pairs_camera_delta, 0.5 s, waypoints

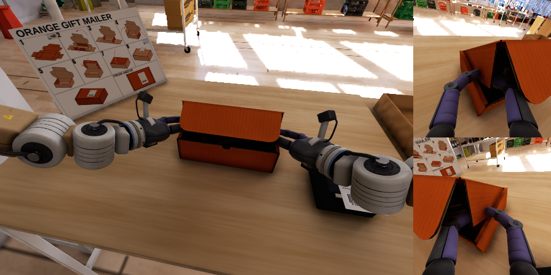R 174 -13 506, -36 -35 86, 93 -3 37, 6, tips 0 -10 146, 0 13 146. L -55 -45 537, 62 -25 74, 78 23 -58, 0, tips 0 7 146, 0 -9 146. Base. Head 9 44. Camera 446, 0 -72 -70

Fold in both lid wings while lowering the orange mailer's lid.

R: position x=-1 y=+7 z=-7 rotation rx=-0.5 ry=-1.6 rz=-1.6 grip=+45 thumb thumb_x=+0 thumb_y=-24 thumb_z=+0 index index_x=+0 index_y=+20 index_z=+0 | L: position x=+2 y=+2 z=+1 rotation rx=-0.6 ry=+1.1 rz=+0.5 thumb thumb_x=+0 thumb_y=-18 thumb_z=-10 index index_x=+0 index_y=+28 index_z=-16 | base forward=+0 left=+0 turn_left=+0.0
